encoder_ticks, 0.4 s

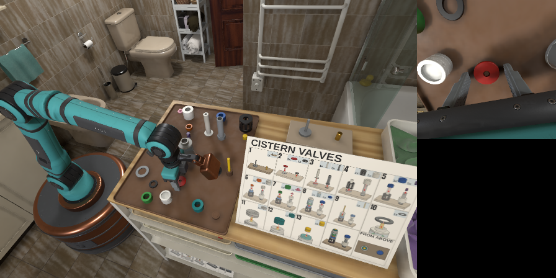R joints -24 17 85 0 78 -6, 762 307 24, 0 0 -100, -50 87 0, 60. Base. Camera 1197 102 737, -50 44 -74, 74 66 -11
1779,2239,3011,2048,2939,1976,60,0,0,2048

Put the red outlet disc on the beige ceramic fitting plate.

1779,2240,3010,2048,2940,1976,32,0,0,2048
